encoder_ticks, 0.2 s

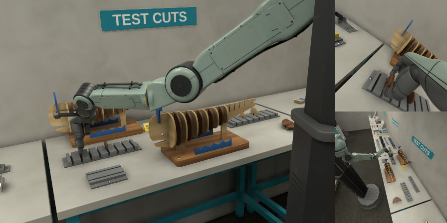R joints -68 47 39 -29 -56 55, 434 709 859, 3 10 -99, 90 42 7, 27, tips 20 24 148, 19 87 150, 8 53 76, -13 50 68. Torso joints 669. Base. Camera -574 341 1307, 95 2 -31, 1 -100 -5
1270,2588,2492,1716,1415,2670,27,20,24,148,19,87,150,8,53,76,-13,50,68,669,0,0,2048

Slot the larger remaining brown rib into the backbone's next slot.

1273,2569,2557,1732,1375,2640,12,22,49,142,23,62,144,8,53,76,-13,51,67,669,0,0,2048
